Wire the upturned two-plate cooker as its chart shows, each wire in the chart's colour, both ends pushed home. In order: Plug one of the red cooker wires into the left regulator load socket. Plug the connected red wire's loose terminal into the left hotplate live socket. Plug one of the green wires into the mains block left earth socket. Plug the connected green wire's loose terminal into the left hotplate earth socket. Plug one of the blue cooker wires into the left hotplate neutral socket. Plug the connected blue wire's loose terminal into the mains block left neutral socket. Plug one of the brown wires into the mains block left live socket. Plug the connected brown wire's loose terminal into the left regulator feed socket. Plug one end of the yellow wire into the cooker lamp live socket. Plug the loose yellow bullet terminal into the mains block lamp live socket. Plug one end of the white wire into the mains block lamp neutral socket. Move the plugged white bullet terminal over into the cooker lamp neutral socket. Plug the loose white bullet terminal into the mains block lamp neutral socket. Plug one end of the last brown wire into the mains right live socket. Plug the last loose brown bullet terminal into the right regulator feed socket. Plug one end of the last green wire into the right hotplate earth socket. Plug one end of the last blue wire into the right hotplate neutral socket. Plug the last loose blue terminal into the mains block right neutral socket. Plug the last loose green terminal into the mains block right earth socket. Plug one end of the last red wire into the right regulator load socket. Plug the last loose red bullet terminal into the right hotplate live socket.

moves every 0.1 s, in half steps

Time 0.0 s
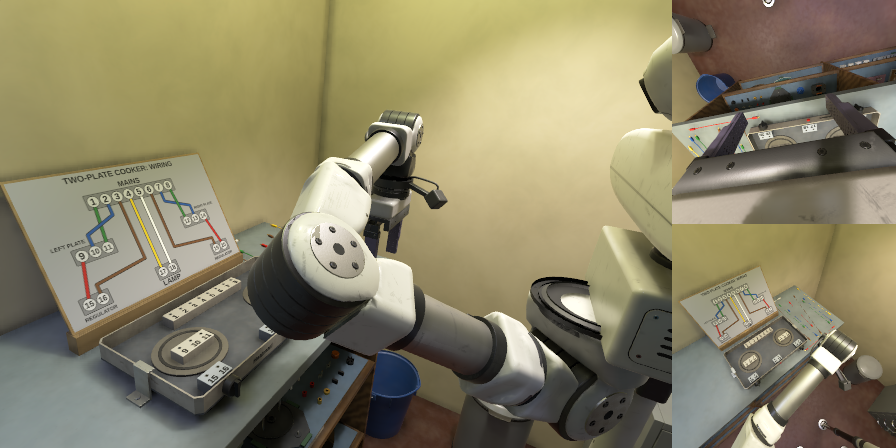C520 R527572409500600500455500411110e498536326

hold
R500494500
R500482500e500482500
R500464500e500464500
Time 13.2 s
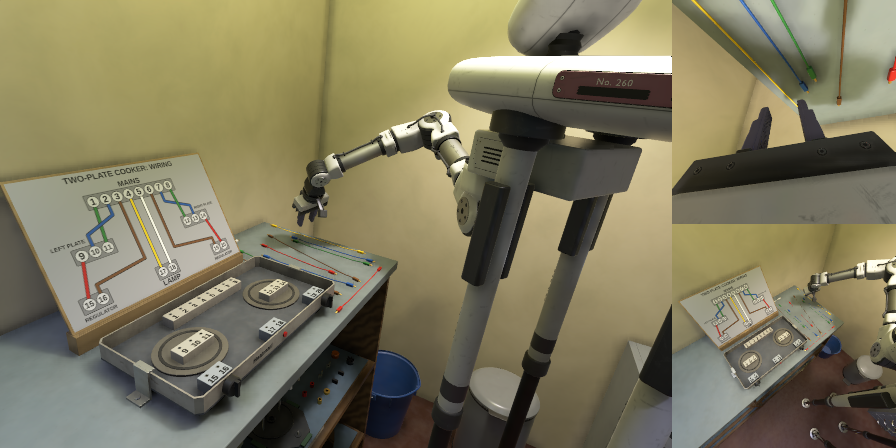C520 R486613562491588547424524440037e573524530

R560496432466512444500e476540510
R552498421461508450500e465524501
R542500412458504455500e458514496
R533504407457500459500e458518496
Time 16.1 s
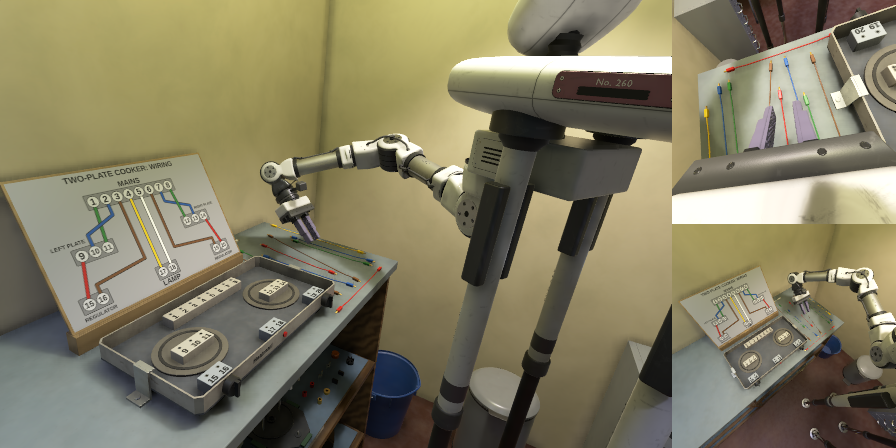C520 R494607511560571462447500415025e545541525

hold
hold
R515518499
R529534496
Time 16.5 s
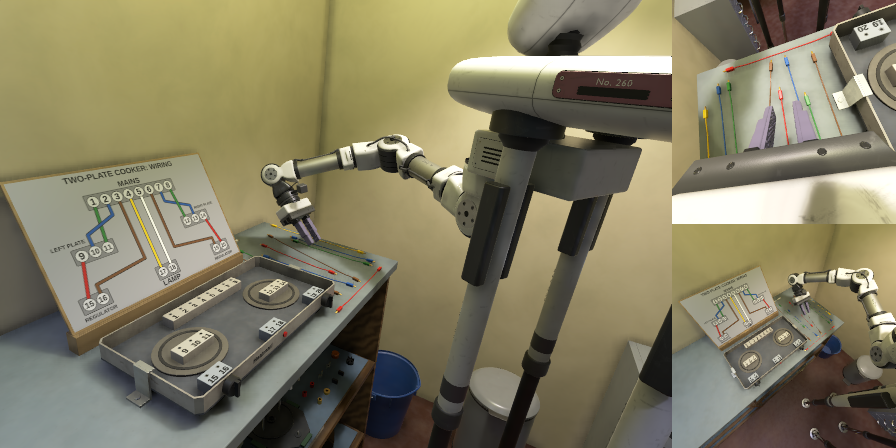C520 R496609510560571463447501415025e545541525

R540550494
R540552492e528518516
R530554492e518516510
R520546492
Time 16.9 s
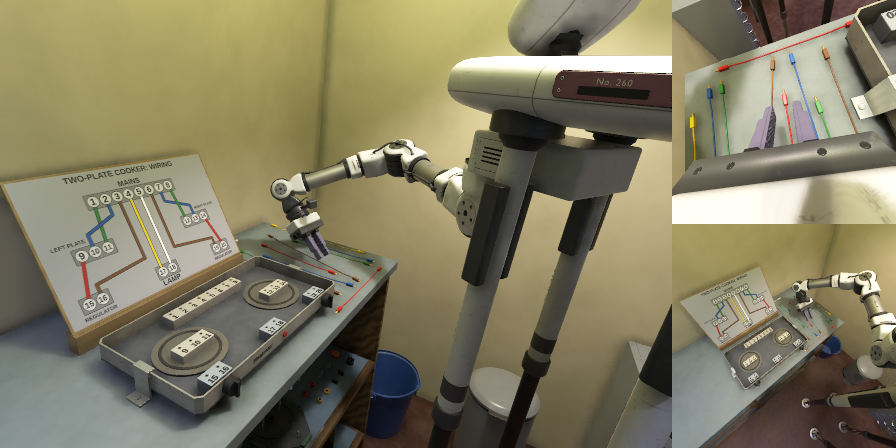C520 R503620509560571462447500415025e551544528

R509528496
R504510499
hold
hold
R507510495
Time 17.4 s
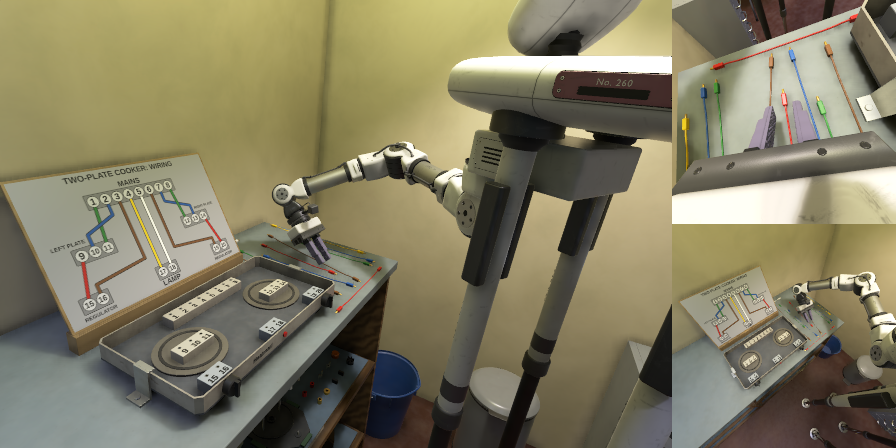C520 R503622508560571462447500415025e551546529

R514518491
R521526488498500500500
R521526486
R519524487
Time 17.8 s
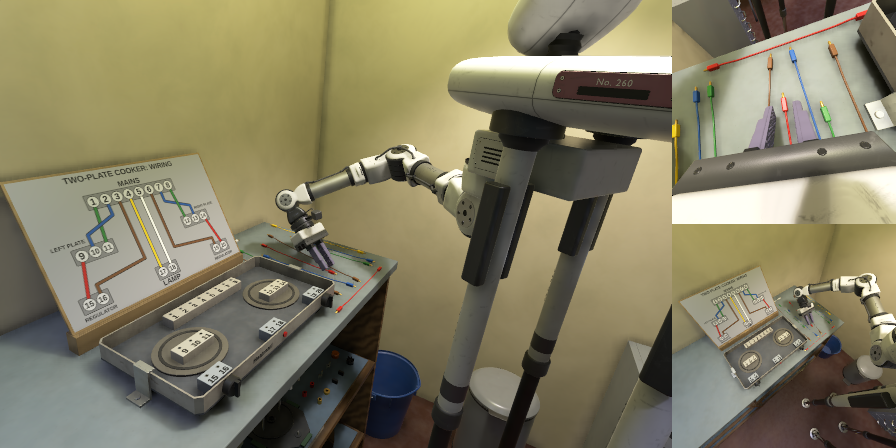C520 R507626506560570462447500415025e554548530

R514516491
hold
hold
R504504499500500500475
hold
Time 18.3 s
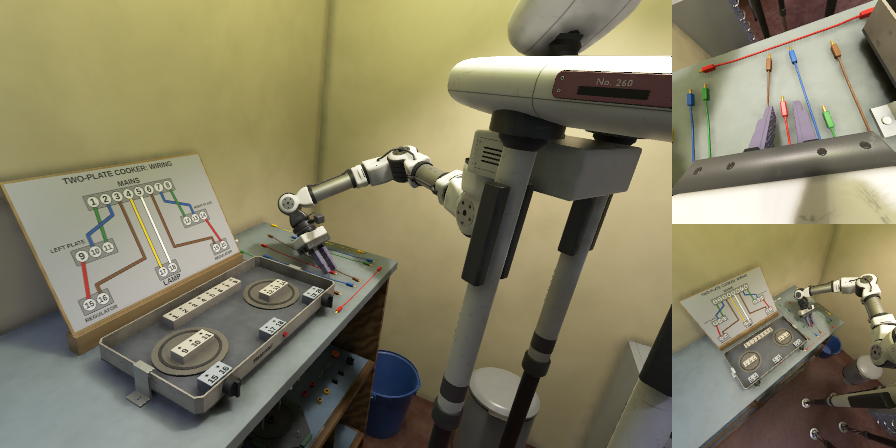C520 R508628505560571462447500415025e555549530

hold
hold
hold
hold
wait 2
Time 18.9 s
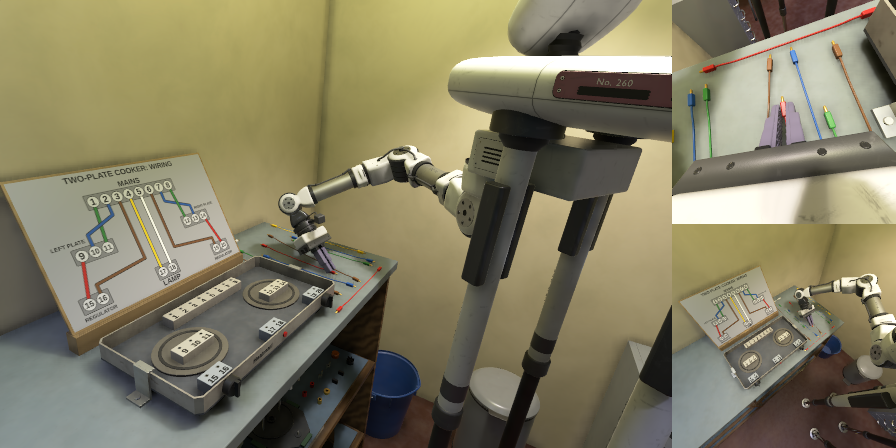C520 R509628505560571462447500415007e555549531

R501484496e502482498
R499462496500500502500
R493442493503500505500
R486434487505500507500
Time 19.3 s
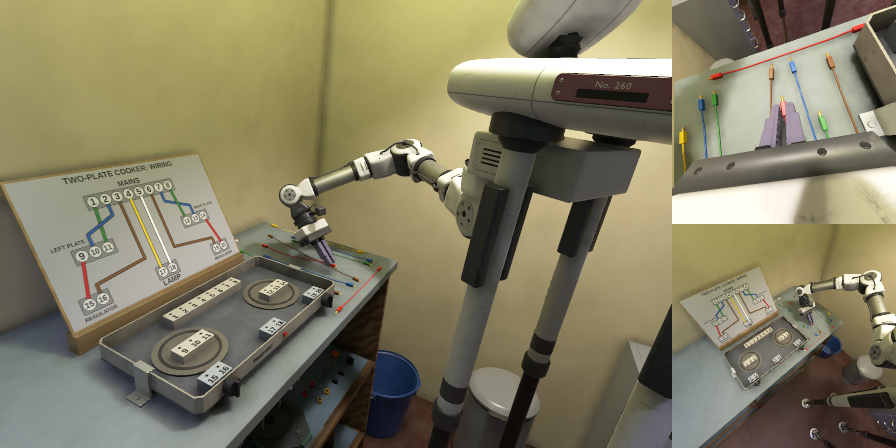C520 R508622505559572462446500416007e556544530

R475428473508500512500e507444493
R465420462509500518500e506438491
R458410453512500523500e505432487
R455406450511500525500e503432482
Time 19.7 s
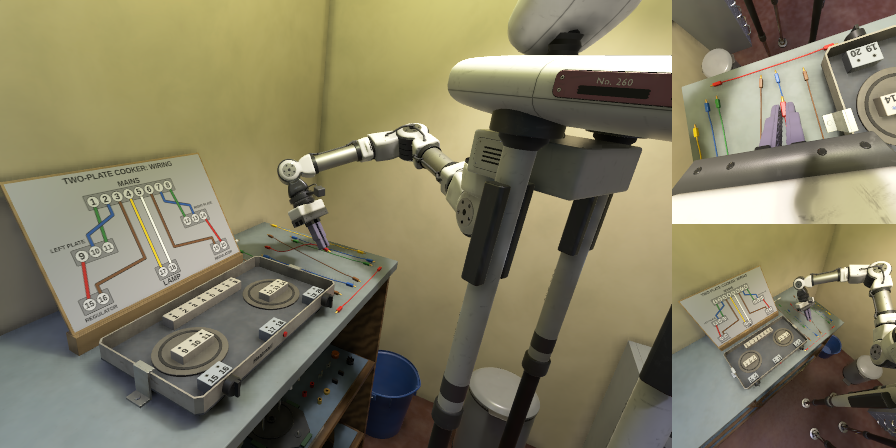C520 R501604497548582469447499415007e558532529

R451404448511500525500e501446484
R451402448511500525500e499460485
R451402448514500523500e494476489
R451402448513498525500e488478487
